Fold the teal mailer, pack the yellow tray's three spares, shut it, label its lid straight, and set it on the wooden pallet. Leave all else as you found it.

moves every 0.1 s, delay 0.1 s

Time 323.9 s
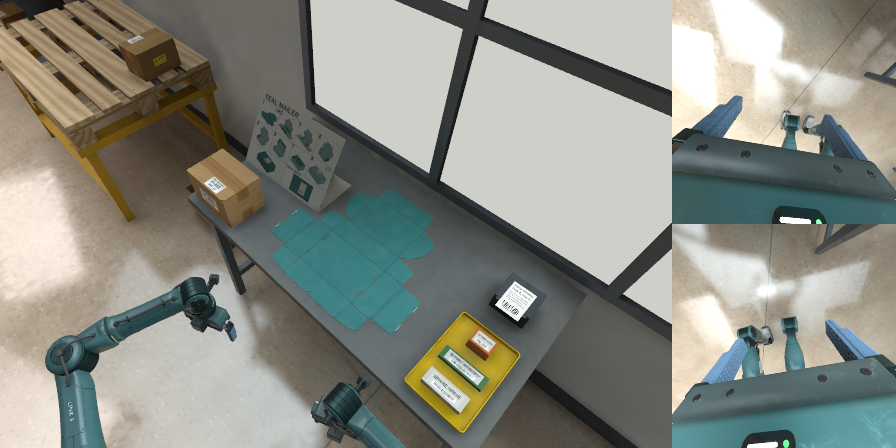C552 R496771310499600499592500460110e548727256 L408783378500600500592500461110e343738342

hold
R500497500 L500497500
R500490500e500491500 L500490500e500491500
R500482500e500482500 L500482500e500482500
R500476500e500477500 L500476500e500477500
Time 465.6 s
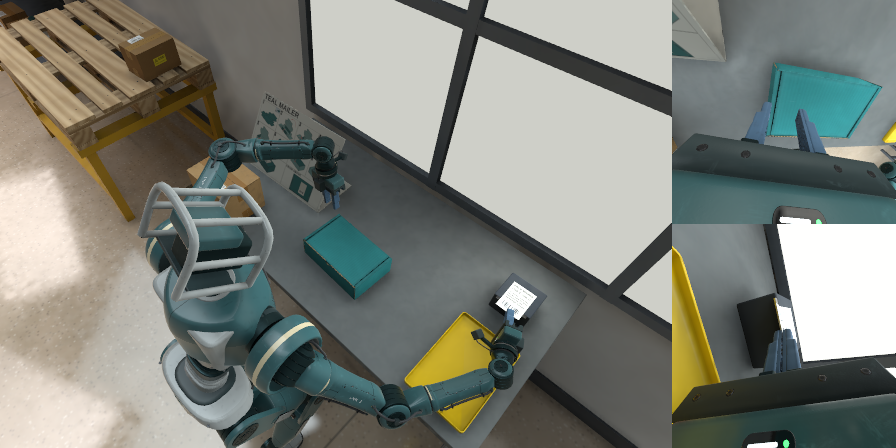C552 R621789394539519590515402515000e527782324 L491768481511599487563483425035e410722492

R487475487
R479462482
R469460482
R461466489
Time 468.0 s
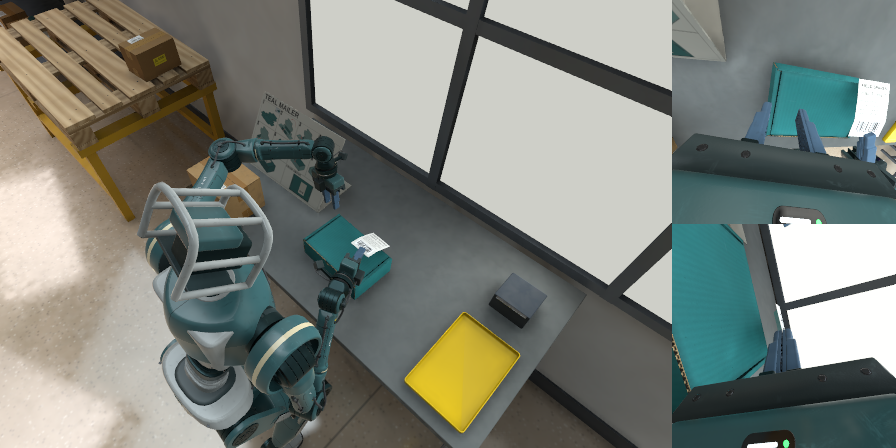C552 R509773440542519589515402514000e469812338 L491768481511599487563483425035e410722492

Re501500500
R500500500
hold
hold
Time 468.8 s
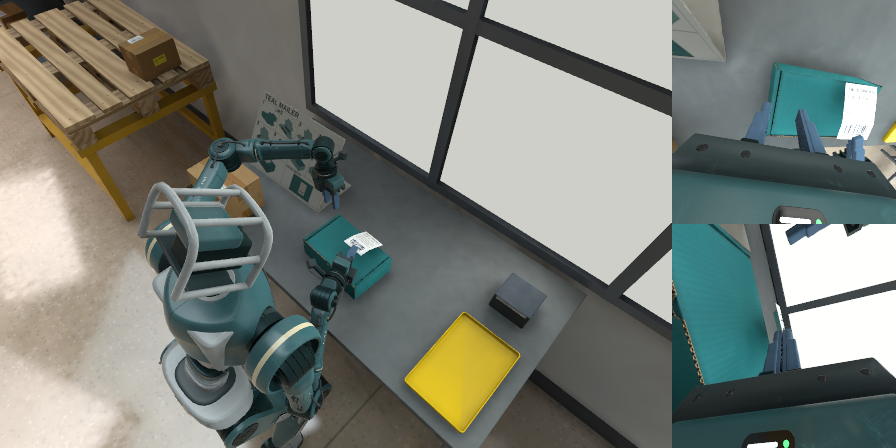C552 R508773440542519589515402514000e475812336 L491768481511599487563483425035e410722492

Re533495492
R493506500e517496491
R479517501e489500488
R473526500e472502483 L507503492501500501500
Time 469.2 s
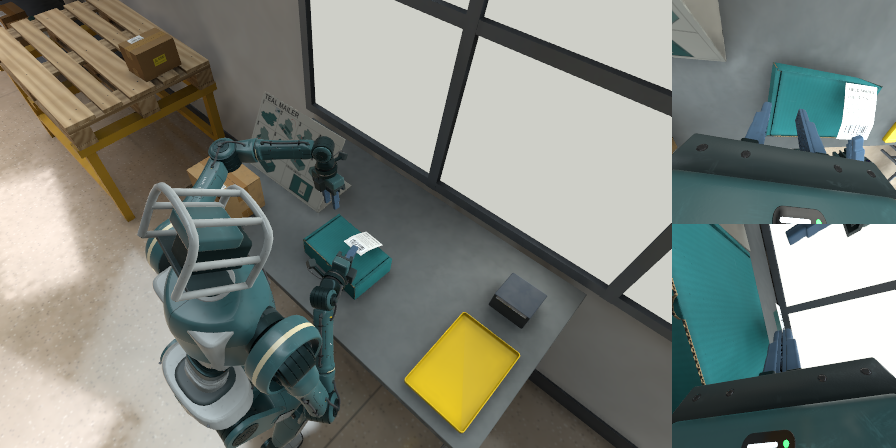C552 R506775440543519588515402514000e481811332 L491768481511599487564483425035e410722492

R478530499e476501479 L520510477503499503500
R487525498e490499482 L533515464505499504500
R495513499e498499491 L539517458506499505500
R499503500e501499498 L537521459507499505500
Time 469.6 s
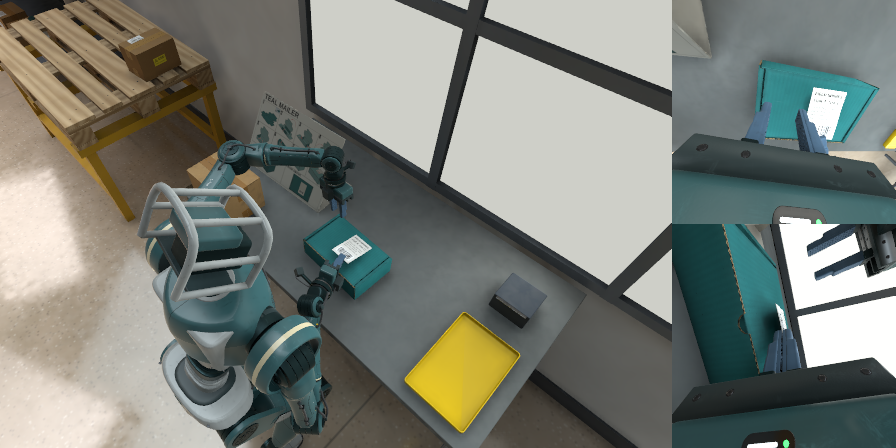C552 R498785440543519588515402514000e474811325 L501772470506599492565490425035e426722485

R500500500e501500500 L534527462506499505500
Re501500500 L526532472504499503500
L514536485502499501500
L504530496
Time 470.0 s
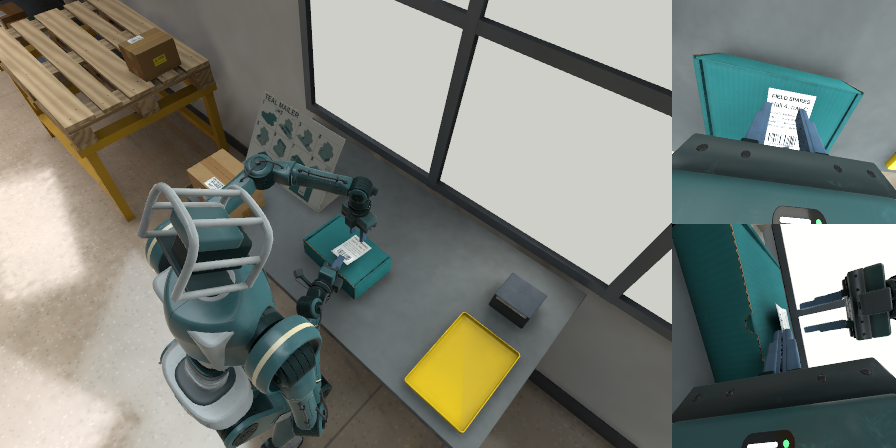C552 R498786440543519588515402514000e474811325 L514784456500600500566500425035e441727474

L500515500
hold
hold
R500499500500500500510
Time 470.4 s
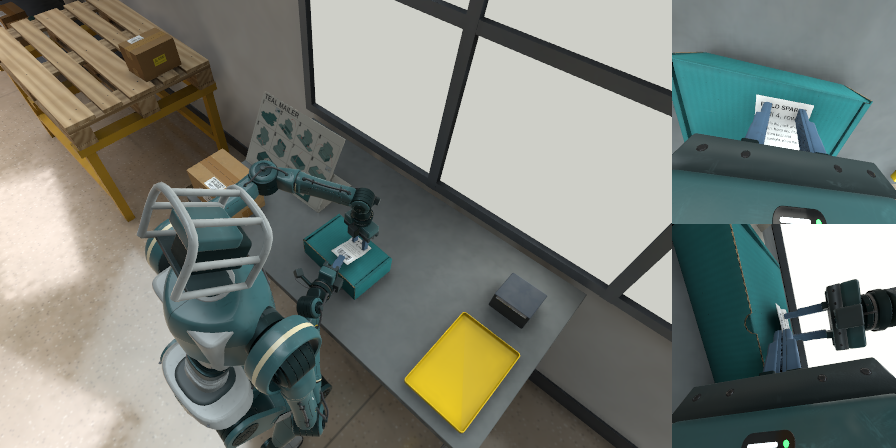C552 R498786440543519588515402514000e475811325 L514789456500600500567500425035e441728474

R500498500500500500509
R500498500e510499501
Re520498500
R499500498500500500503e521496498
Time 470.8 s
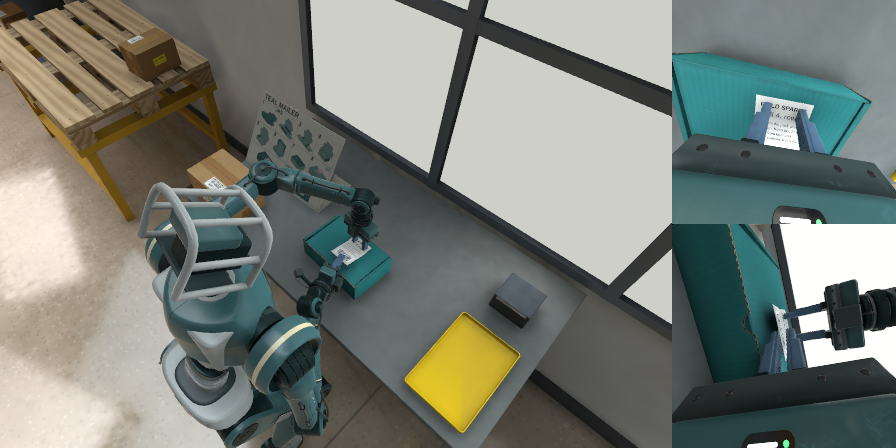C552 R498785440543519588515402514009e479810326 L514789456500600500567500425035e441728474

R495499490e510496491
R496498483499501502509
R520496487493502510500
R546493495486503518518
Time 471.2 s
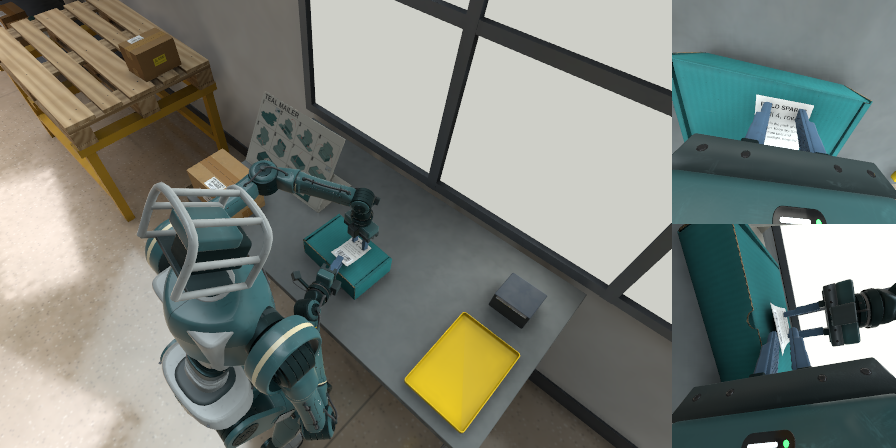C552 R497785435543522588518403515020e484809323 L514789456501600500567500425035e441728474

R554490490483507526500
R548490477482515532529
R532492472485517530500
R515496476490514522500
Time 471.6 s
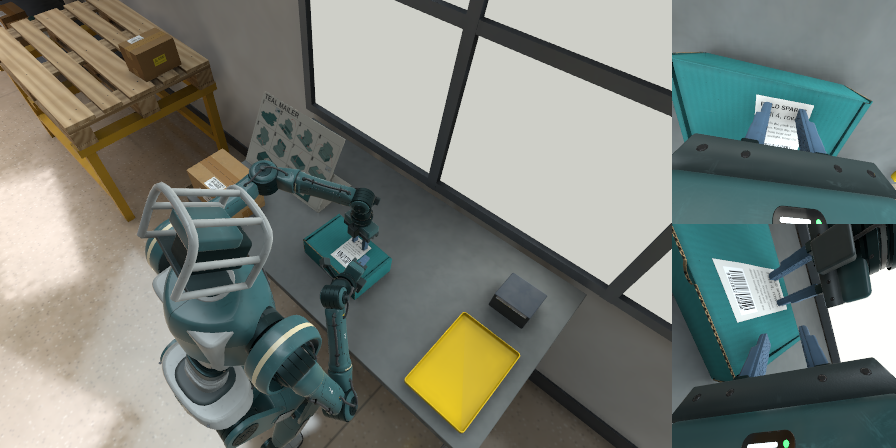C552 R518780428539557572557423531050e499806342 L514789456500600500567500425035e441728474

R506499480493511515500
R504499482494511513500
R504498484495510513500e526486503
R505498485495511514517e560467480
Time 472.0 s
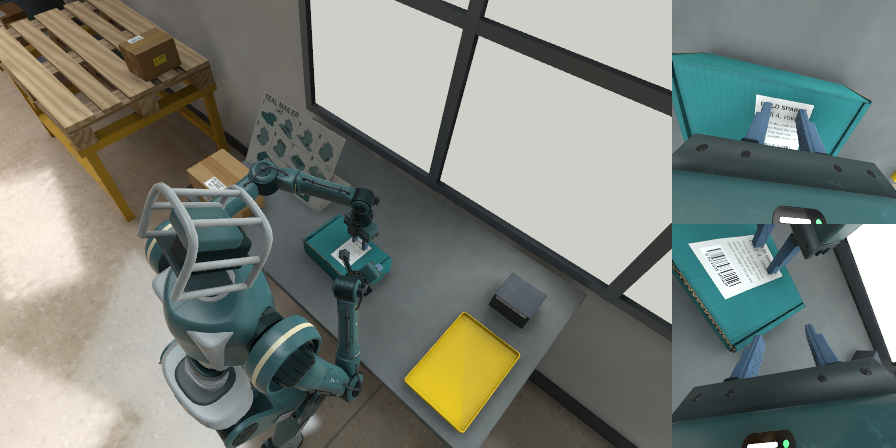C552 R520779420534573560577442526057e503803349 L514789456501600500567500425035e441728474

R511499485493517521500e576448471
R515500488492525529531e564443479
R513500495493530534500e541455493
R507502504496532536525e524469501
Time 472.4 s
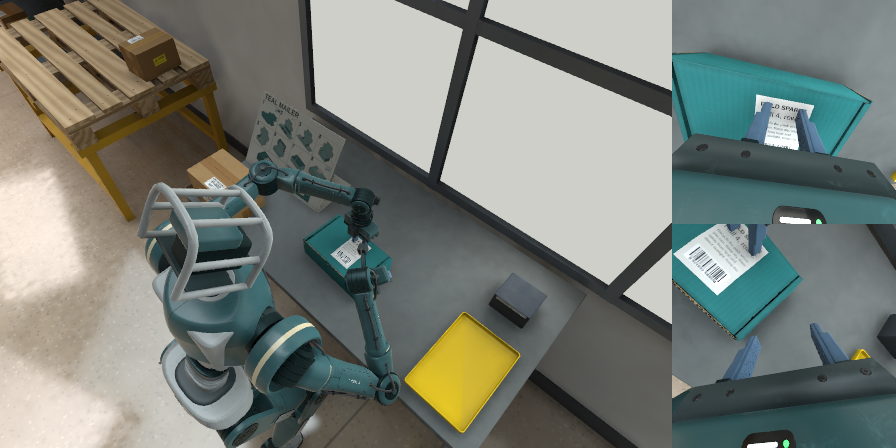C552 R525778414522588543596473505080e529782341 L514789456500600500567500425035e441728474

R501504513498533535500e518476501
R497505518499534534517e516476497
R493505521501534534500e514477492
R492505521502534532500e508486492
